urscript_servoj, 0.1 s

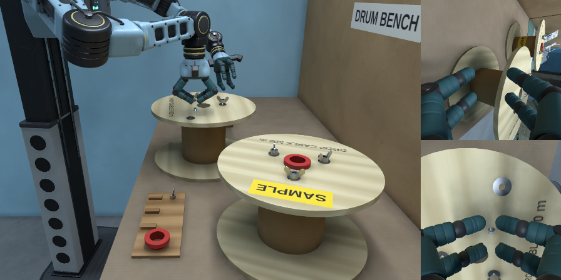R joints 53 43 -66 108 -116 94 48, 439 -163 1009, 0 0 -100, -99 -16 0, 9, tips 19 -13 109, 19 13 109, -19 13 109, -19 -12 109. L joints 64 60 -95 92 -36 28 -92, 521 151 1005, 32 -78 -54, 10 -54 84, 38, tips 19 27 131, 19 -27 131, -19 -27 131, -19 27 131. Torso joints 851. Base. Camera 571 -1084 1299, -9 91 -40, 100 10 0
servoj([0.9285, 0.7591, -1.1539, 1.8778, -2.0213, 1.6493, 0.8405]) # right
rq_move(234) # right
set_thumb([0.019, -0.013, 0.109]) # right
set_index([0.019, 0.013, 0.109]) # right
set_middle([-0.019, 0.013, 0.109]) # right
set_ring([-0.019, -0.012, 0.109]) # right
servoj([1.1177, 1.0466, -1.6519, 1.6050, -0.6263, 0.4920, -1.6010]) # left
rq_move(169) # left
set_thumb([0.019, 0.027, 0.131]) # left
set_index([0.019, -0.027, 0.131]) # left
set_middle([-0.019, -0.027, 0.131]) # left
set_ring([-0.019, 0.027, 0.131]) # left
set_torso([0.851])
set_base([0.000, 0.000, 0.0000])

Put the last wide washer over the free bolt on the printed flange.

servoj([0.9237, 0.7798, -1.1494, 1.8838, -2.0168, 1.6426, 0.8279]) # right
rq_move(215) # right
set_thumb([0.019, -0.019, 0.109]) # right
set_index([0.019, 0.019, 0.109]) # right
set_middle([-0.019, 0.019, 0.109]) # right
set_ring([-0.019, -0.018, 0.109]) # right
rq_move(168) # left
set_thumb([0.019, 0.028, 0.131]) # left
set_index([0.019, -0.028, 0.131]) # left
set_middle([-0.019, -0.028, 0.130]) # left
set_base([0.000, 0.000, 0.0002])
